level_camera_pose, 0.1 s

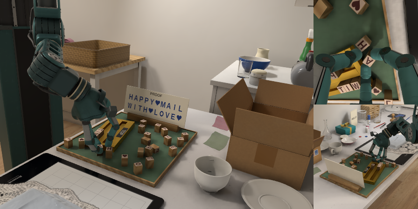R -124 359 630, 23 97 7, -92 24 -30, 18, tips 0 -16 153, 15 9 153, -17 10 153. Base. Camera 399, 3 35 94, 100 -8 0
R469590408523597507408524470018t500500500i500500500m500500500 B500500500

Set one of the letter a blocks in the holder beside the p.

R469589407523597507408524470001t500504497i492495495m507496496
